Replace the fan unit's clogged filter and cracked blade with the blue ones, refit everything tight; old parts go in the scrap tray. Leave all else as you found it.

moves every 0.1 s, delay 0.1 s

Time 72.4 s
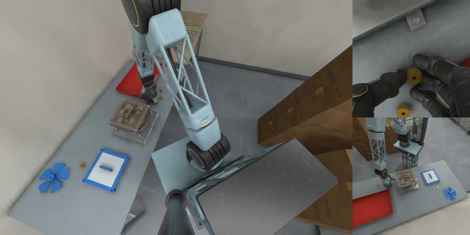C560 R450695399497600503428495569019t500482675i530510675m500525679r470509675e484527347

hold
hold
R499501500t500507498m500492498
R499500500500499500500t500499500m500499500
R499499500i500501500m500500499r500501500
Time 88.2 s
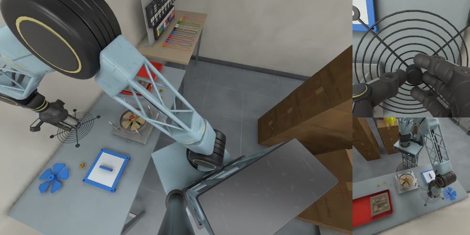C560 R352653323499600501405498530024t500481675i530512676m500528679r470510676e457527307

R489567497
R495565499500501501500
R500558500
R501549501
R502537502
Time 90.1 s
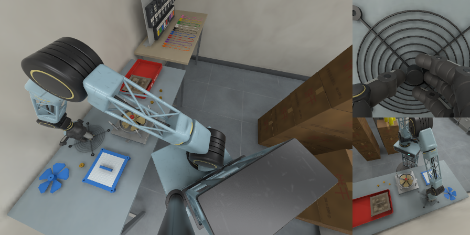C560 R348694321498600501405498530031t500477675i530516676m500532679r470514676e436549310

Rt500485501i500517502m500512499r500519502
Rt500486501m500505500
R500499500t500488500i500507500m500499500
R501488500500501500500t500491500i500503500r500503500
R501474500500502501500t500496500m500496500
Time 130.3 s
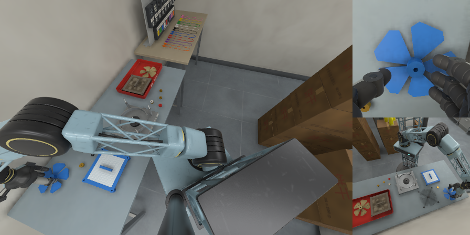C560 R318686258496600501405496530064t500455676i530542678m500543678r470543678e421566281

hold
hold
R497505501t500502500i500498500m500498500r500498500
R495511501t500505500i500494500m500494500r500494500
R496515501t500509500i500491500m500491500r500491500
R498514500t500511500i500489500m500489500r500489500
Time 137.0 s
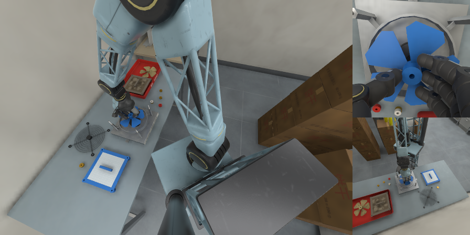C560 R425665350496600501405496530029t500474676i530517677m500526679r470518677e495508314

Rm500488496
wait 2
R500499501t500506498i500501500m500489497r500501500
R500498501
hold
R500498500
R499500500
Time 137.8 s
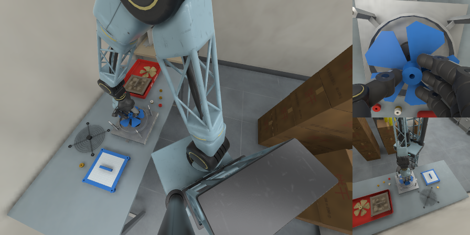C560 R425664350496600501405496530029t500474676i530517677m500526679r470518677e495508314

R499503500
R500505500
R500505500
R501505500
R500506500
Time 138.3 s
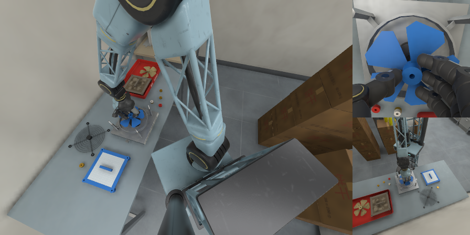C560 R425666350496600501405496530029t500474676i530517677m500526679r470519677e494509315

R500506500
R500506500
R501506500
R501506500
R500505500
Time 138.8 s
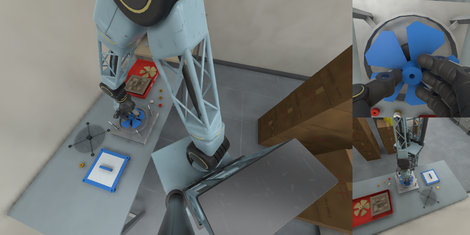C560 R425669350496600501405496530029t500474676i530517677m500526679r470519677e492510317

R500505500
R500505500
R501506500
R501506500
R500506500
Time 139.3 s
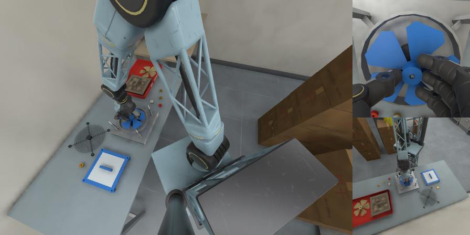C560 R425672350496600501405496530029t500474676i530517677m500526679r470519677e490511318

R500506500
R500505500
R500505500
R501505500
R501506500
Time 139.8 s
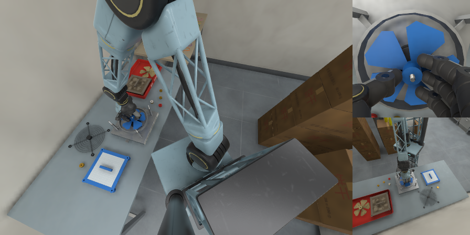C560 R425675350496600501405496530029t500474676i530517677m500526679r470519677e488512319

R500506500
R500506499
R500506500
R500500500
Rt500507498m500488496r500499499
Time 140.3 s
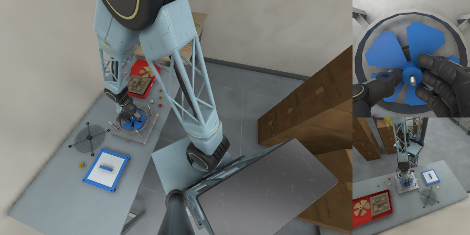C560 R425677350496600501405496530029t500474676i530517677m500526679r470519677e486513321

hold
Rm500488497r500499500
hold
hold
Rt500505499m500491498
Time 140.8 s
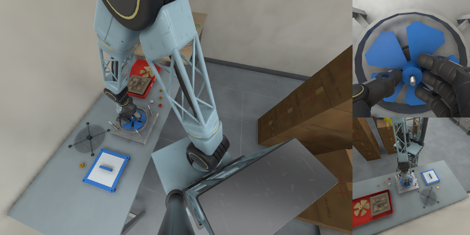C560 R425677350496600501405496530029t500474676i530517677m500526679r470517677e487513320

Rt500501500m500497499
Rt500499500m500501500r500501500
R501500500i500501500
Rt500499500i500502500m500501500r500502500
R500500500t500499500r500502500
Rt500496500i500504500m500503499r500504500
Rt500492500i500510501m500506499r500510501
Rt500487500i500514501m500508499r500513501
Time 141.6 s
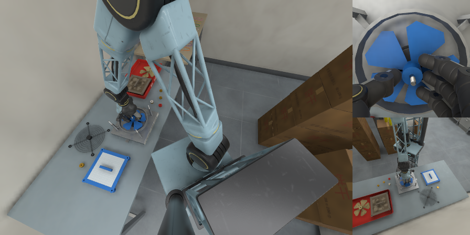C560 R425677350496600501405496530035t500471676i530520677m500530679r470521677e487513320

Rt500484499i500515501m500509499r500515500
Rt500485499m500505500r500510500
Ri500506500m500502500r500506500
R500498500t500501500
R500486500t500505500
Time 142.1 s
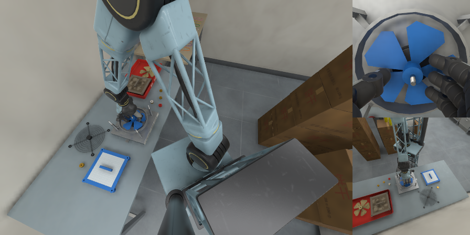C560 R425677350496600501405496530061t500454675i530537678m500538678r470536678e487513320

R500471500t500506500
R502454502500497500500t500504500r500501500
R504444507500493500500
R511446522500487500500
R519455539499483500500
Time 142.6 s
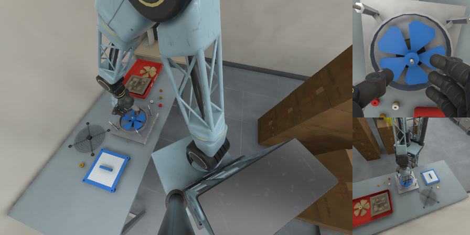C560 R426658352496600502403495524055t500459676i530537678m500538678r470537678e498507313

R526471554499481499500
R530485561499480499500
R532499563500480500500
R531509563500480500500
R528525556500481500500
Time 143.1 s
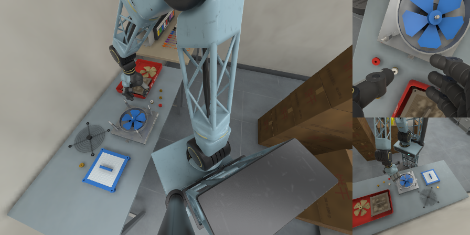C560 R440648379495600499401495490055t500460676i530537678m500538678r470537678e508506317

R524540548501481500500
R518554535501481500500
R512559523501481500500
R506557511501483501500
R502550505501486501500
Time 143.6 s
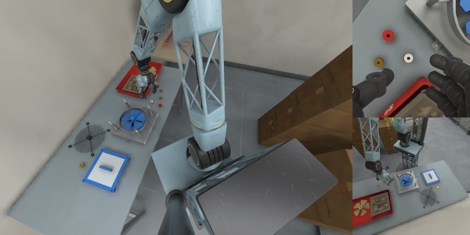C560 R449671399496600497410495458055t500460676i530537678m500538678r470537678e506516341

R501539501501490500500
R500530500501494500500
R500517499
hold
hold
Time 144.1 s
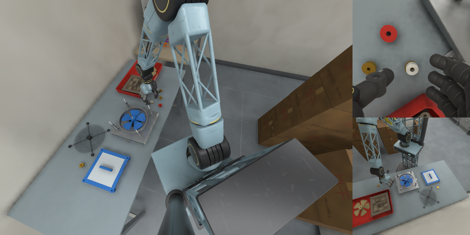C560 R450687400496600497416495447055t500460676i530537678m500538678r470537678e502525353

hold
hold
hold
R500506500t500501500i500499500m500498499r500499500
R501512500t500504500i500496500m500495499r500495500
R501515500t500508500i500492500m500491500r500492500
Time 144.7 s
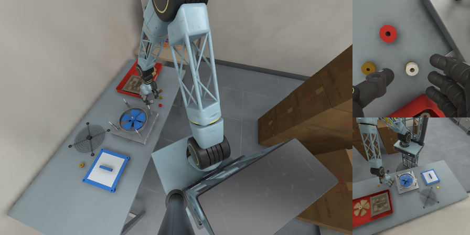C560 R450688400496600497416495447054t500460676i530537678m500537678r470537678e501525354

R500513500t500511500i500489500m500489500r500490500
R500509500t500511500i500489500m500489500r500489500
R500506500t500511500i500489500m500489500r500488500
R500503500t500511500i500489500m500490500r500489500
Rt500502500i500499500m500499500r500499500
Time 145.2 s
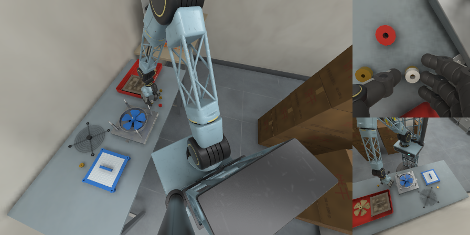C560 R450693400496600497416495447026t500474676i530523678m500522678r470522678e499528357

Rt500506498i500497499m500497499r500497499
Rt500510496i500496498m500494498r500496498
Rt500514495i500492498m500492498r500492498
Rm500491497
Rt500509497m500490497
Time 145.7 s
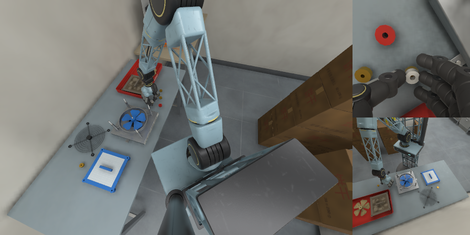C560 R450693400496600497416495447017t500481674i530515676m500522678r470515676e499528357

Ri500498499m500487496
Rt500508498i500498500r500499500
R500492500500501500500
R500478500500504500500r500499500
R500461499500508501500t500509497i500499500m500486496r500499500e511479475
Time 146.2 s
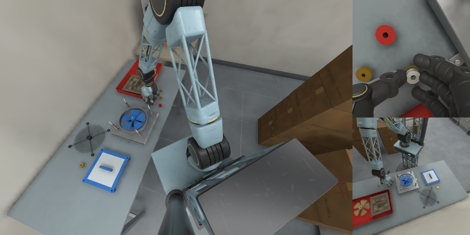C560 R450691400496600497415495447017t500482674i530511676m500522678r470512676e499527356

R500447498499512501500e514473465
R498439494499515501500
R494435489499518501500t500509497i500499500m500484495r500499500
R490437479499519501500
R484443469499519500500
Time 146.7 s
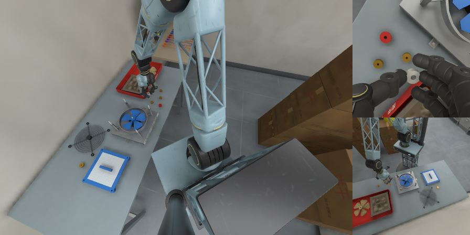C560 R448663396493600498405493470017t500482675i530510676m500522679r470511676e506514338

R478456457499518500500
R473473446499518501500
R470488440499519501500
R469498438499519501500
R470508440500518501500
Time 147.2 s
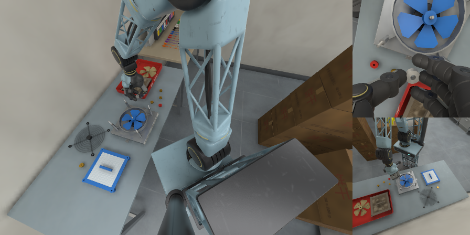C560 R436647372491600501400491503017t500482675i530510676m500522679r470511676e510505315

R473518444500517501500
R479528456500515501500
R487537474499512501500t500509497
R495538489499508501500
R499532497t500508497
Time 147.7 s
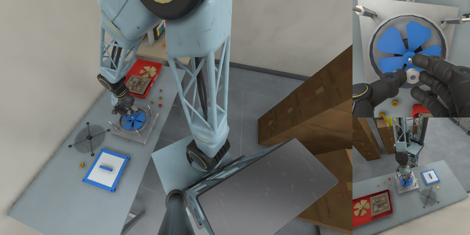C560 R425660350491600503405490528017t500482675i530510676m500522679r470511676e502505310

R500521499500501501500
hold
hold
hold
R500500500
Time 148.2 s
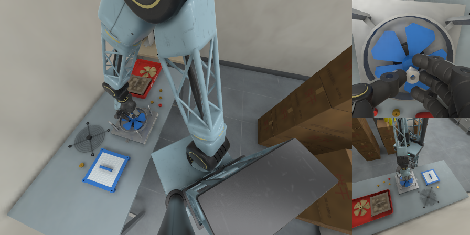C560 R425667350490599503405490530017t500482675i530510676m500522679r470511676e496508315

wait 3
R500501501
hold
R500500500
hold
hold
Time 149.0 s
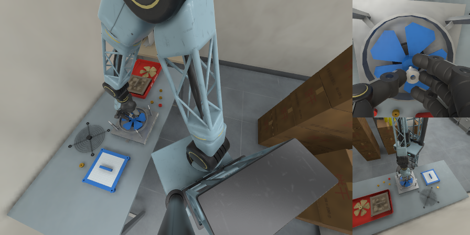C560 R425667350490599503405490530017t500482675i530510676m500522679r470511676e496508315

Rt500507498
R501502500501500502500
R501503500501500504500
R502504500i500501500m500486495
R501505501m500488496r500501501
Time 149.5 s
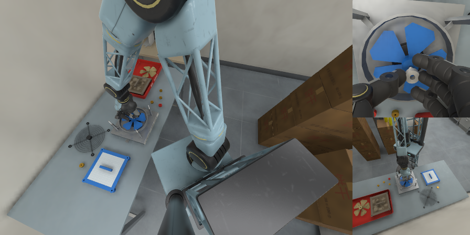C560 R425668350488599504406487530017t500481676i530510676m500521679r470511676e497508315

R500506500t500507498i500501501
R499506499t500506498i500501501m500487496
R500505500m500488496
R500506500t500505498i500501500m500489496r500501500
R500506500i500501500m500490497
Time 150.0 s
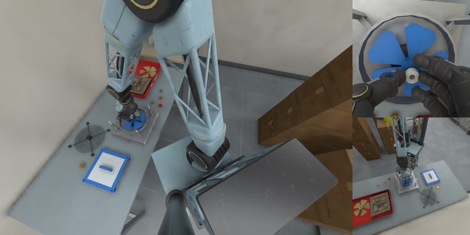C560 R425670350487599504406486530017t500480676i530511677m500521679r470512677e495509316

R500506500t500504499i500502500r500502500
R501506500r500501500
R501506500t500506498i500500501m500489496
R501506500t500508497i500499500m500488496r500499500
R501506500
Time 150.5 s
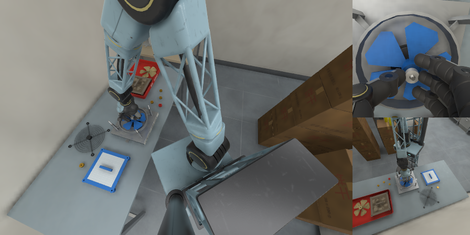C560 R425674350486599504406486530018t500480676i530513677m500521679r470513677e493510318

R501506500t500507498
R500500500m500487496
Ri500499499m500487496r500499499
Rt500507498m500485495
hold
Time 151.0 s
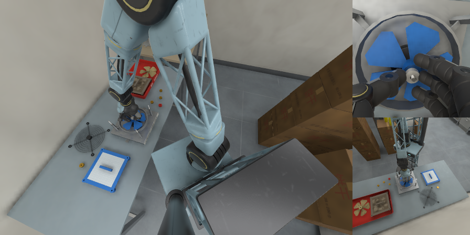C560 R425674350487599504406486530017t500481676i530512677m500521679r470512677e493510318

Ri500499500
hold
R500500500t500506498m500489496
Rt500502499m500496499
R500499500t500499500i500501500m500501500
Ri500502500r500501500
Rt500499500m500501500r500502500
Rt500499500i500502500
Rt500496500i500504500m500502499r500504500
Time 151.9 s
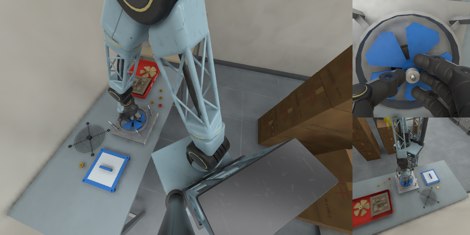C560 R425674350487599504406486530020t500480676i530512676m500523679r470512676e493510318

Rt500492500i500510501m500506499r500509501
Rt500488500i500514502m500508499r500514502
Rt500488500i500516502m500510500r500516502
Rt500488500i500515501m500510500r500515501
Rt500489500i500514500m500511500r500514501
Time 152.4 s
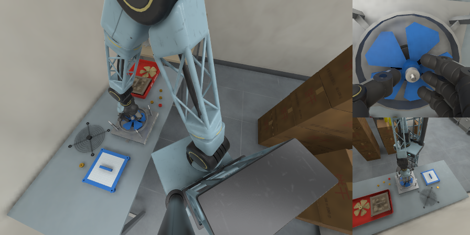C560 R425674350487599504406486530038t500469676i530525678m500531678r470525677e493510318

Rt500491500i500511500r500511500
R500496500m500504500
R500484500
R501470501500503500500
R503456503500512499500
